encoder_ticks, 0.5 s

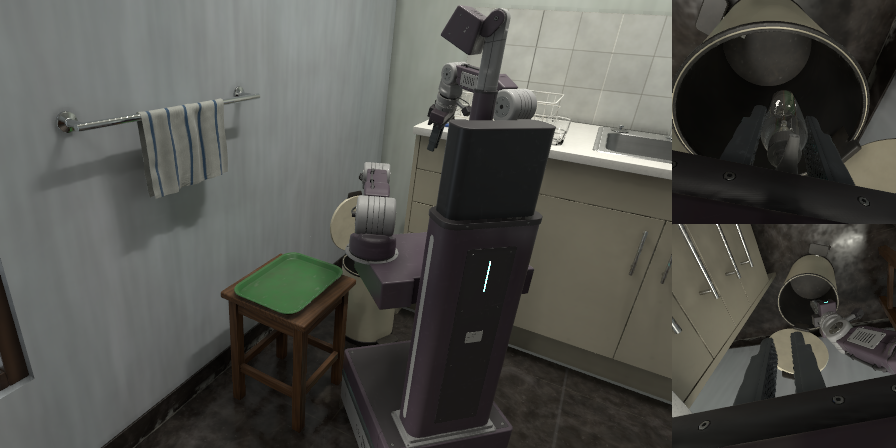R joints -12 -2 87 -4 76 -31, 411 -135 904, 32 -1 -95, -65 73 -23, 17. L joints -20 80 63 1 18 -32, 574 4 395, 29 -11 -95, 75 64 16, 39. Torso joints 345. Camera -995 601 1296, 87 -25 -41, -25 -97 5
1915,2026,3042,1998,2917,1692,17,1826,2962,2770,2060,2251,1680,39,345

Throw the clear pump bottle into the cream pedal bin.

1916,2026,3042,1999,2917,1691,17,1803,3137,2555,2036,2264,1719,66,345
